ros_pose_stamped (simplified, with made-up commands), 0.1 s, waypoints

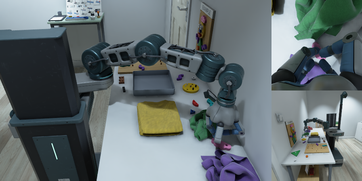R -199 -619 35, 1 1 -100, -43 -90 -1, 1, tips 0 0 157, 21 0 125, 0 21 124, -20 0 124. Base. Camera -801 -298 644, 84 -2 -54, -4 -100 -3
pose: {position: {x: -0.1987, y: -0.6186, z: 0.0354}, orientation: {x: -0.976, y: 0.218, z: -0.003, w: 0.004}}
gripper: {position: 0.0015}
thumb: {thumb_x: 0.0000, thumb_y: 0.0004, thumb_z: 0.1572}
index: {index_x: 0.0207, index_y: 0.0000, index_z: 0.1247}
middle: {middle_x: 0.0000, middle_y: 0.0208, middle_z: 0.1243}
ring: {ring_x: -0.0202, ring_y: 0.0000, ring_z: 0.1243}
base: {forward: 0.0000, left: 0.0000, turn_left: 0.000}

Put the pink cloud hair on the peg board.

pose: {position: {x: -0.1988, y: -0.6188, z: 0.0282}, orientation: {x: -0.976, y: 0.218, z: -0.003, w: 0.003}}
thumb: {thumb_x: 0.0000, thumb_y: -0.0001, thumb_z: 0.1572}
index: {index_x: 0.0212, index_y: 0.0000, index_z: 0.1246}
middle: {middle_x: 0.0000, middle_y: 0.0216, middle_z: 0.1246}
ring: {ring_x: -0.0204, ring_y: 0.0000, ring_z: 0.1251}
base: {forward: 0.0003, left: 0.0000, turn_left: 0.000}
